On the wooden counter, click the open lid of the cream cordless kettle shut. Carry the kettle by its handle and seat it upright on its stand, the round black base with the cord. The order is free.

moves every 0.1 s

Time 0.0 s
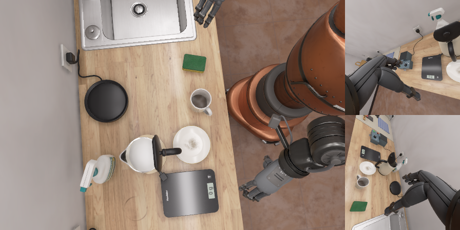C583 R529649333499600500439500421080t513490603i518589604m503590605r489590602e606564370 L555666234500600499562500578080t513510603i518411604m503411605r489410602e640588270

hold
L500499500
R500502500
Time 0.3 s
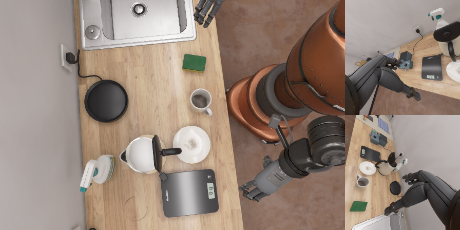C583 R529649333499600500439500421080t513490603i518589604m503590605r489590602e606564370 L555666234500600499562500578080t513510603i518411604m503411605r489410602e640588270

R500504500e500505500 Le502503500
R501507500e501508500 Le503506500
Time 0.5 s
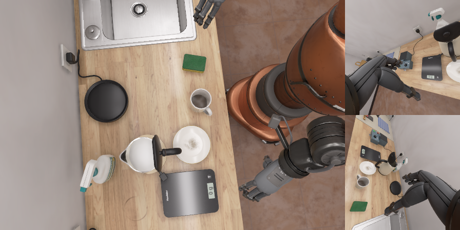C583 R529650333500600500439500421080t513490603i518589604m503590605r489590602e605564370 L555666234500600499562500578080t513510603i518411604m503411605r489410602e640588270

R501509500e501511500 L501499500e504507499
R501510500e501511500 Le504508499
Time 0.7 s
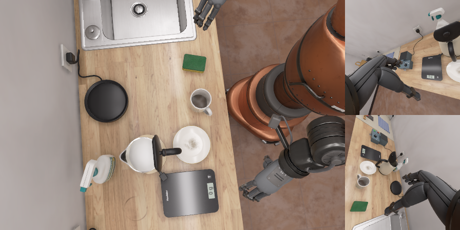C583 R529653333500600500439500421080t513490603i518589604m503590605r489590602e606567370 L555666234500600499562500578080t513510603i518411604m503411605r489410602e641590270

R500512500e500513500 Le504509500
R500514500e500515500 Le505511500
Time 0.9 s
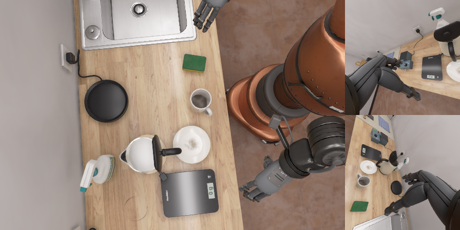C583 R529655333499600500439500421080t513490603i518589604m503590605r489590602e606569370 L555666234500600499562500578080t513510603i518411604m503411605r489410602e642592270

R500516501e500517500 Le505513499
R500518501e501519500 Le505514499
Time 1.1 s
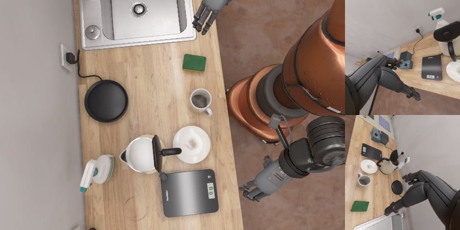C583 R529659333500600500439500421080t513490603i518589604m503590605r489590602e606573370 L555666234500600499562500578080t513510603i518411604m503411605r489410602e643594269

R500519500e500520500 Le505515500
R501520500e500520500 Le505516500
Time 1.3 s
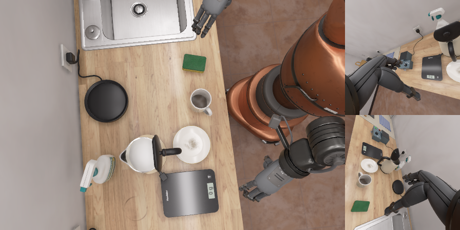C583 R529664333500600500439500421080t513490603i518589604m503590605r489590602e606577370 L555666234500600499562500578080t513510603i518411604m503411605r489410602e644598269

R501520500e500520500 Le504516500
R500521500e499520500 L500499500e504517500
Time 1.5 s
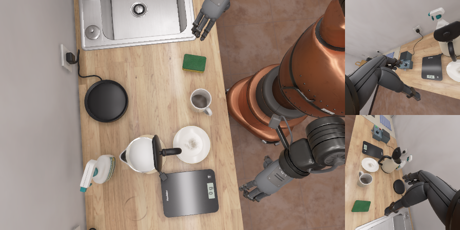C583 R529668333500600500439500421080t513490603i518589604m503590605r489590602e606582370 L555666234500600499562500578080t513510603i518411604m503411605r489410602e645601269

R500522500e499521500 Le503517501
R500522500e499521500 Le503518501
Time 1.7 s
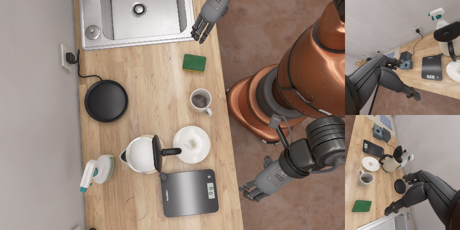C583 R529674333500600500439500421080t513490603i518589604m503590605r489590602e605586370 L555666234500600499562500578080t513510603i518411604m503411605r489410602e645605270

R500522500e499521500 Le503518501
R500521500e500521500 Le502518500
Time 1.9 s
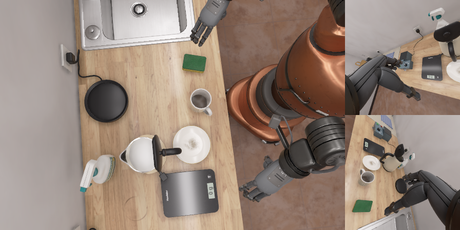C583 R529678333500600500439500421080t513490603i518589604m503590605r489590602e605591370 L555666234500600499562500578080t513510603i518411604m503411605r489410602e646609270

R501520500e500521500 Le502519501
R501519500e501521500 Le501519501
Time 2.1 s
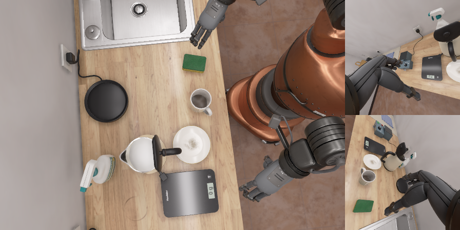C583 R529683333500600500439500421080t513490603i518589604m503590605r489590602e605596370 L555666234500600499562500578080t513510603i518411604m503411605r489410602e646613270

R500518500e501520500 Le501520501
R500517500e501520500 L500500500e500520501
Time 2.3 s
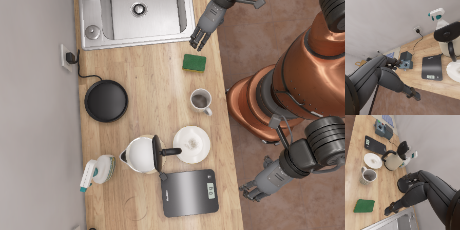C583 R529687333500600500439500421080t513490603i518589604m503590605r489590602e605600370 L555666234500600499562500578080t513510603i518411604m503411605r489410602e647618270

R500515500e502519500 Le499519501
R500514500e501516500 Le499516501
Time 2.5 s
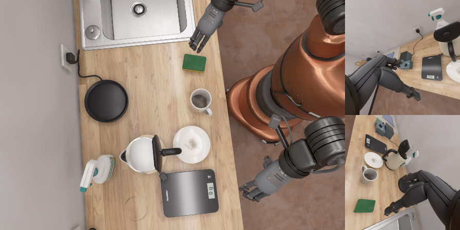C583 R529690333499600500439500421080t513490603i518589604m503590605r489590602e606604370 L555666234500600499562500578080t513510603i518411604m503411605r489410602e646622270

R501512501e500513500 Le499513501
R501510501e500510500 Le499510501
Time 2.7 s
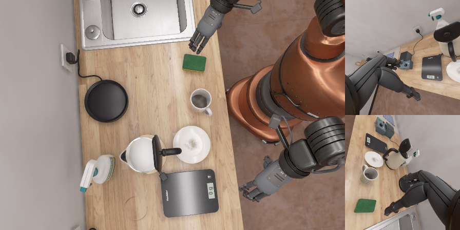C583 R529693333499600500439500421080t513490603i518589604m503590605r489590602e606607370 L555666234500600499562500578080t513510603i518411604m503411605r489410602e646625271

R500508500e500508500 L501501501e499508501
R500506500e500506500 Le500506501
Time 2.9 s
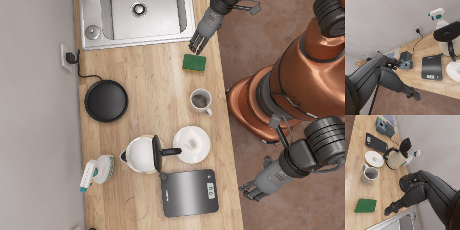C583 R529694333499600500439500421080t513490603i518589604m503590605r489590602e606609370 L555666234500600499562500578080t513510603i518411604m503411605r489410602e646627271

R500503500e500504500 L500500500
R501501500
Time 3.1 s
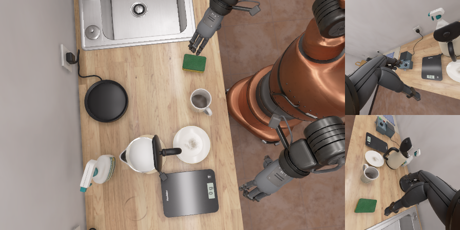C583 R529695333499600500439500421080t513490603i518589604m503590605r489590602e606610370 L555666234500600499562500578080t513510603i518411604m503411605r489410602e646628271

hold
hold
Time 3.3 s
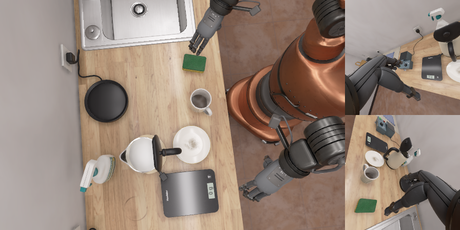C583 R529695333499600500439500421080t513490603i518589604m503590605r489590602e606610370 L555666234500600499562500578080t513510603i518411604m503411605r489410602e646628271

R498501487497503499500
R496501472493506498500
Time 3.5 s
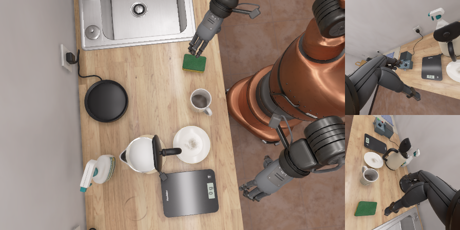C583 R528695329500600497436498423080t513490603i518589604m503590605r489590602e605610370 L555666234500600499562500578080t513510603i518411604m503411605r489410602e646628271

R494501460489508497500
R493502452487510496500
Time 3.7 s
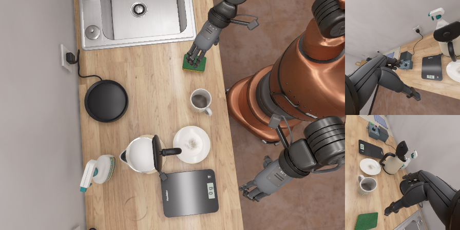C583 R527695320503599488431493428080t513490603i518589604m503590605r489590602e602611369 L555666234500600499562500578080t513510603i518411604m503411605r489410602e646628271

R492502449486511496500
R493502449486511496500
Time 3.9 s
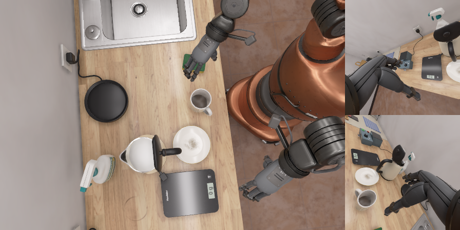C583 R526696308505597477425489435080t513490603i518589604m503590605r489590602e598612368 L555666234500600499562500578080t513510603i518411604m503411605r489410602e646628271

R493501450486512496500
R494501454486511496500
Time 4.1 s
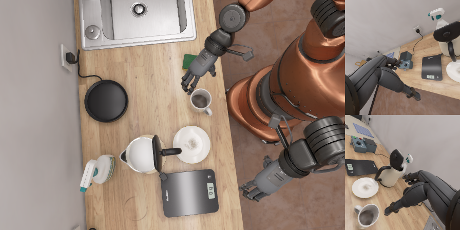C583 R525696297506594467419485443080t513490603i518589604m503590605r489590602e593613365 L555666234500600499562500578080t513510603i518411604m503411605r489410602e646628271

R496501465488509497500
R496500476491507498500
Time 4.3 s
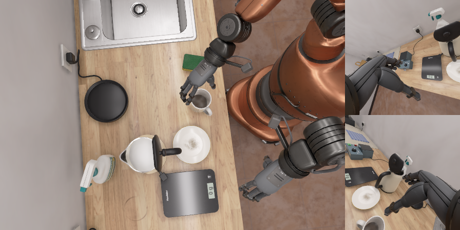C583 R524697290506591460416483449080t513490603i518589604m503590605r489590602e589615364 L555666234500600499562500578080t513510603i518411604m503411605r489410602e646628271

R496499480492507498500
R497499480492506497500
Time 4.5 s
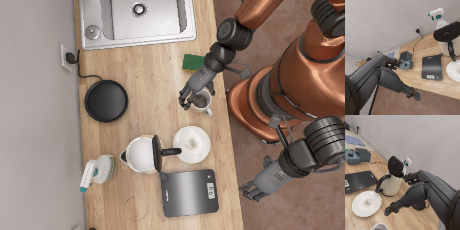C583 R524697285506589454413482454080t513490603i518589604m503590605r489590602e587616362 L555666234500600499562500578080t513510603i518411604m503411605r489410602e646628271

R497500478491507497500
R496501476489509497500
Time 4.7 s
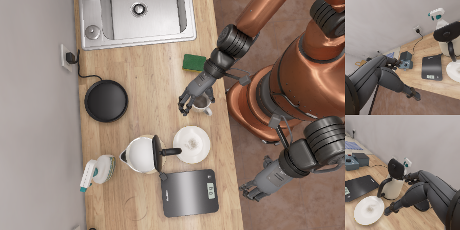C583 R523697280506585448410482460080t513490603i518589604m503590605r489590602e585617360 L555666234500600499562500578080t513510603i518411604m503411605r489410602e646628271

R496501476488511497500
R496501477487512496500
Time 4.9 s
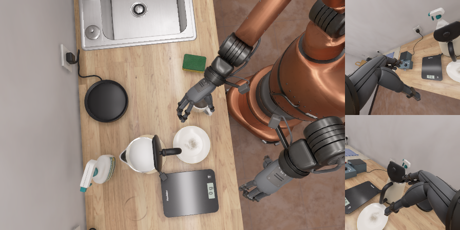C583 R522697274504580440407481469080t513490603i518589604m503590605r489590602e584617355 L555666234500600499562500578080t513510603i518411604m503411605r489410602e646628271

R497501478486512496500e495503476
R497502479485512496500e497502472
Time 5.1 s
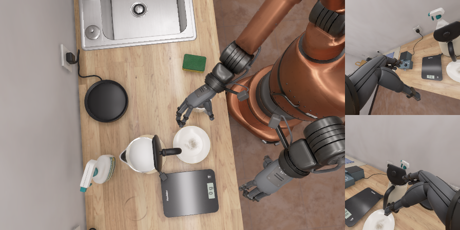C583 R522697269501573431404482480080t513490603i518589604m503590605r489590602e583618350 L555666234500600499562500578080t513510603i518411604m503411605r489410602e646628271

R498502478486511496500e502502464
R498503479487511496500e510501453
